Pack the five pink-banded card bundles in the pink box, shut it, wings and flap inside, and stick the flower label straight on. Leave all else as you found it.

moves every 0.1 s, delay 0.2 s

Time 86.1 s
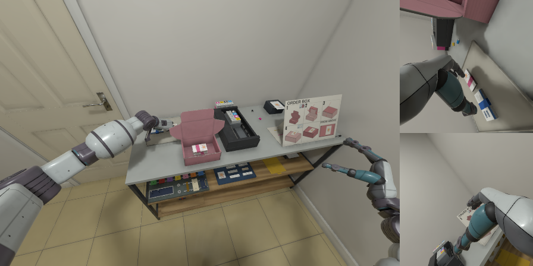C545 R633608330446512583575463554119t521486652i530630654m506630654e594646174 L435659424464570562407482467064t521500653i521384655m509446593e367603291 E500545

hold
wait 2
L500512501
L500523501
L500525500500500499500
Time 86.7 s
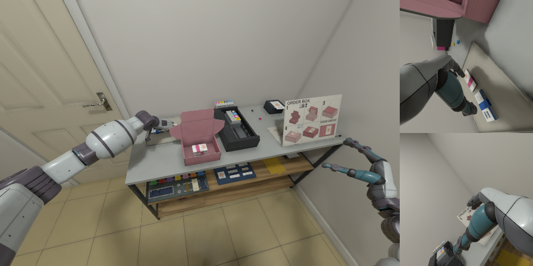C545 R633608330446512583575463554119t521486652i530630654m506630654e594646174 L435659424464570562407482467064t521500653i521384655m509446593e367603291 E500545

L499516501
L497510505
L496505510
L495502514
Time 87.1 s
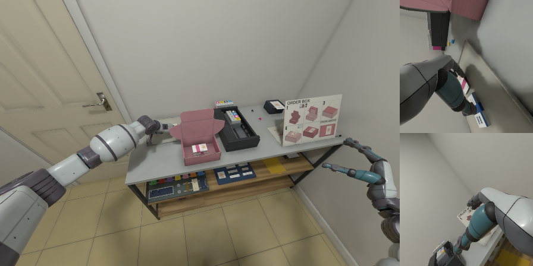C545 R633608330446512583575463554119t521486652i530630654m506630654e594646174 L435668425465570562407483467064t521500653i521384655m509446593e369607290 E500545

L495502516i501500500
L495501516
L494501516
L493501516
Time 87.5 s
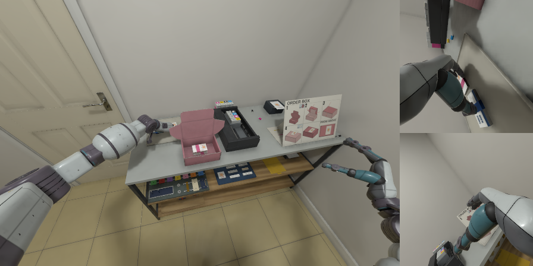C545 R633608330446512583575463554119t521486652i530630654m506630654e594646174 L433669430465570562407483467064t521500653i520384654m509446593e372606294 E500545

L494500516
L497491512
L501482509501499500500
L512482517506500495500
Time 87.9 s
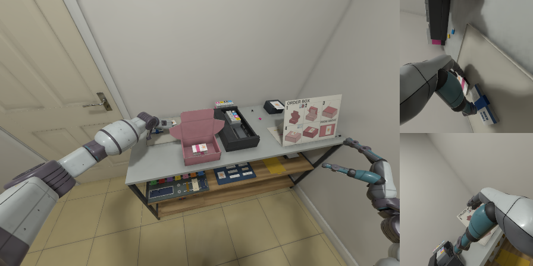C545 R633608330446512583575463554119t521486652i530630654m506630654e594646174 L431669436465570562407483467065t521500653i521384654m509446593e375605298 E500545

L521489527509500491500
L522495528509500492500
L518496524508501494500
L510499513505501496500
